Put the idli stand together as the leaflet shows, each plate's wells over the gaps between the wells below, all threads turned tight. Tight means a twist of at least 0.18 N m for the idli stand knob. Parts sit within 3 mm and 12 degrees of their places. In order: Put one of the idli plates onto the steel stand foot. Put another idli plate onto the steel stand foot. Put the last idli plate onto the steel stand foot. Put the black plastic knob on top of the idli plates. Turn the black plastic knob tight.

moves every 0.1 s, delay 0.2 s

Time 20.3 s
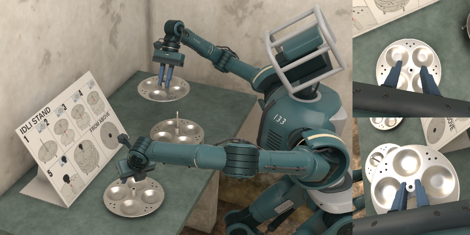C534 R484729647482587454407501538017e547729701 L462758546478587545589500545040e538691487

R500499500500500501500
hold
R502500495
R507500487
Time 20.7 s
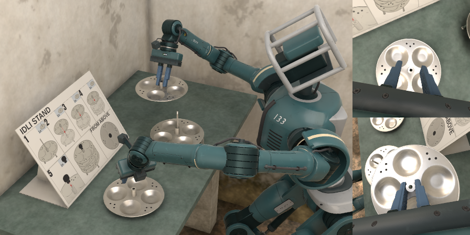C534 R483729646482587454407500537017e544729699 L462758546478587545590500545040e538691486

R512500474
R517500463
R520500456
R521501454
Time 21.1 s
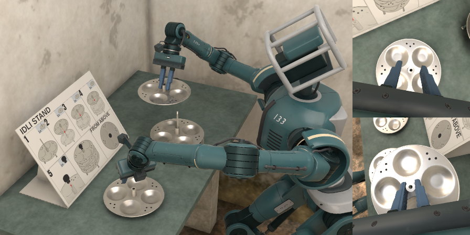C534 R487729638481587454407500537017e544729699 L462758546478587545590500545040e538691486

R519502457
R517504463
R512507474
R506511486
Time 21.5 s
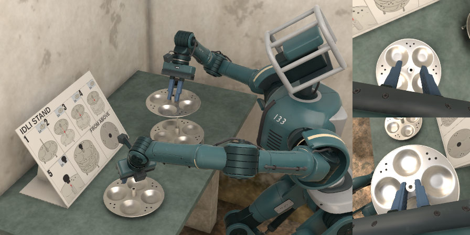C534 R494729621481587454407500537017e538730694 L462758546478587545590500545040e538691486

R502513495
R501513499
R500509500
R500504501
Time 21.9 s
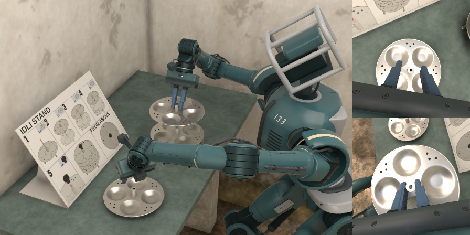C534 R498734614481587454407500537017e536732692 L462758546478587545590500545040e538691486

hold
hold
hold
R500510500 L501509500
R500521500 L503518500
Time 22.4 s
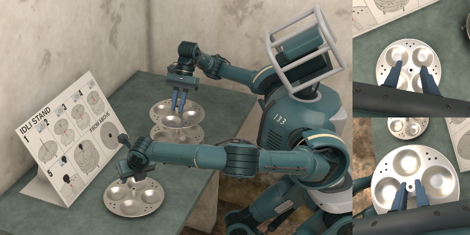C534 R498736614482587454407500537017e537733693 L462758546478587545590500545040e538691486

R500529500 L504524500
R500531500 L503525499
R500526500 L501524499e496517495
R500518500 L500520500
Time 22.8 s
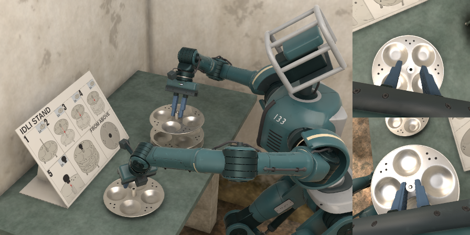C534 R498744614482587454407500537017e540736695 L463764546478587545590500545040e537693486

R500508500 L500511500
hold
L500501501
hold
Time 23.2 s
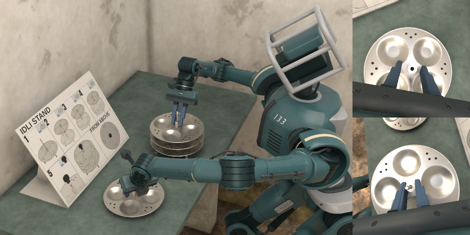C534 R498751614481586453407500537017e543738697 L463772545478587545590500545040e535698485

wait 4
L499500500
hold
hold
L500500501
R500503500501500500515 L500500501500500500460
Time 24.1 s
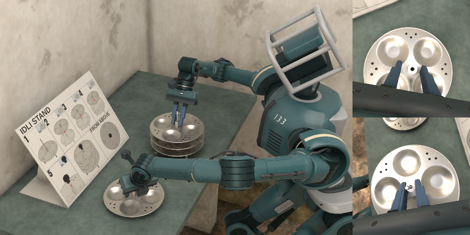C534 R498751614481586453407500537017e543738697 L463772546478587545590500545040e535699485

R500502500
hold
hold
R501493502 L500494500500498500500
